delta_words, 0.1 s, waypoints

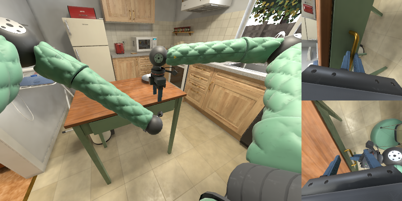R 36 292 497, 0 100 0, 28 0 -96, 71. L -63 454 484, -36 53 77, 22 85 -48, 12. Base. Camera 1240, 0 55 84, 100 0 0

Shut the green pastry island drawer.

R near 1 tipaway 0 L left 2 away 6 tipaway 0 close 11 B500500500
